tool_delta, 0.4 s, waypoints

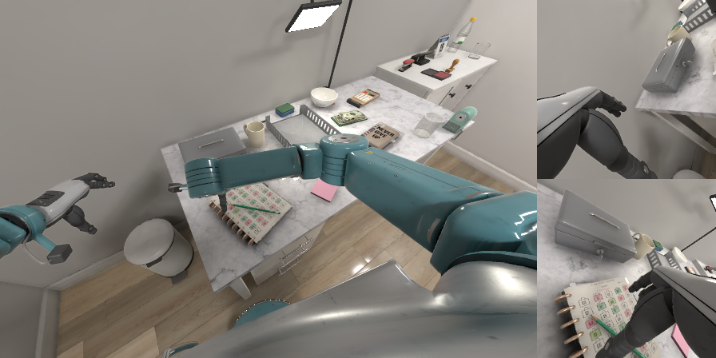R -117 474 317, 0 100 -3, 20 3 98, 71, tips 15 -12 123, 15 105 124, 6 44 74. L -417 397 226, -14 94 30, -2 30 -95, 96, tips 15 12 123, 21 -105 124, 4 -106 125. Base. Head -20 52. Camera 589, 0 79 62, 100 0 0

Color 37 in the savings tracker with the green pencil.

R499502541499500500471t500519497i500475487m500500500 L500500500t500500500i500500500m500500500 B500500500
